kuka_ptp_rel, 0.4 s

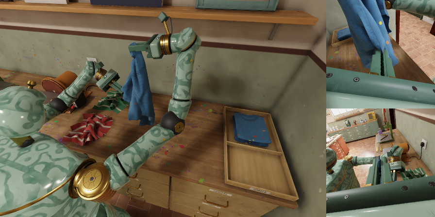R joints 114 37 -30 62 -86 118 -69, 504 -216 515, -4 99 -17, 100 4 0, 5. L joints 89 4 -41 77 136 -91 -35, 510 -119 285, -28 -91 -32, -84 39 -37, 3. Torso joints 219. Base. Camera -17 -499 738, 70 22 -68, 29 -96 -1

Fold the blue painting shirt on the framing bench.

R: PTP_REL {A1 -0.42, A2 3.42, A3 -0.53, A4 -0.47, A5 -0.17, A6 2.14, A7 -2.81}
R: GRIP(6.7)
L: PTP_REL {A1 -0.77, A2 1.45, A3 4.21, A4 4.63, A5 -3.24, A6 -0.92, A7 -9.90}
L: GRIP(6.0)
